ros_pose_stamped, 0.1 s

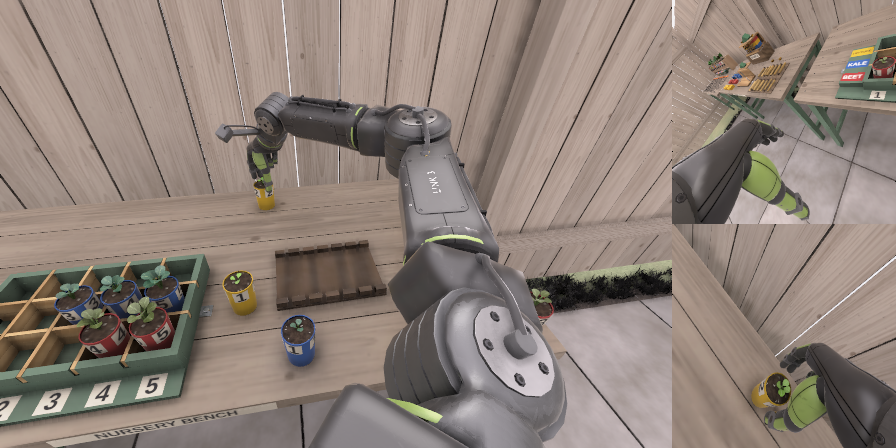R 580 -556 903, 2 1 -100, 89 -46 1, 67, tips 15 6 125, 24 88 126, 6 88 126, -10 40 66, -22 39 60. L 452 327 1038, 1 -1 -100, -100 -9 -1, 96, tips 15 12 123, 21 -106 124, 4 -106 125, -13 -107 122, -28 -104 102. Base. Head -59 38. Camera 66 -75 1286, 41 -68 -61, -85 -52 0
right_pose: {position: {x: 0.5803, y: -0.5561, z: 0.9025}, orientation: {x: 0.855, y: 0.519, z: 0.011, w: 0.000}}
right_gripper: {position: 0.0675}
right_thumb: {thumb_x: 0.0151, thumb_y: 0.0057, thumb_z: 0.1245}
right_index: {index_x: 0.0236, index_y: 0.0879, index_z: 0.1258}
right_middle: {middle_x: 0.0064, middle_y: 0.0885, middle_z: 0.1256}
right_ring: {ring_x: -0.0099, ring_y: 0.0400, ring_z: 0.0663}
right_little: {little_x: -0.0215, little_y: 0.0392, little_z: 0.0598}
left_pose: {position: {x: 0.4518, y: 0.3273, z: 1.0381}, orientation: {x: 0.738, y: -0.675, z: 0.005, w: 0.001}}
left_gripper: {position: 0.0960}
left_thumb: {thumb_x: 0.0151, thumb_y: 0.0120, thumb_z: 0.1231}
left_index: {index_x: 0.0211, index_y: -0.1057, index_z: 0.1242}
left_middle: {middle_x: 0.0040, middle_y: -0.1062, middle_z: 0.1253}
left_ring: {ring_x: -0.0125, ring_y: -0.1069, ring_z: 0.1215}
left_little: {little_x: -0.0281, little_y: -0.1044, little_z: 0.1022}
base: {forward: 0.0000, left: 0.0000, turn_left: 0.000}
head: {pan: -1.025, tilt: 0.659}

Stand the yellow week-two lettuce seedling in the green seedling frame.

right_pose: {position: {x: 0.5809, y: -0.5559, z: 0.8881}, orientation: {x: 0.855, y: 0.519, z: 0.011, w: 0.001}}
right_gripper: {position: 0.0680}
right_thumb: {thumb_x: 0.0152, thumb_y: 0.0059, thumb_z: 0.1245}
right_index: {index_x: 0.0235, index_y: 0.0881, index_z: 0.1258}
right_middle: {middle_x: 0.0064, middle_y: 0.0886, middle_z: 0.1256}
right_ring: {ring_x: -0.0097, ring_y: 0.0401, ring_z: 0.0667}
right_little: {little_x: -0.0204, little_y: 0.0392, little_z: 0.0598}
left_pose: {position: {x: 0.4520, y: 0.3274, z: 1.0380}, orientation: {x: 0.738, y: -0.675, z: 0.005, w: 0.001}}
base: {forward: 0.0001, left: 0.0001, turn_left: 0.000}
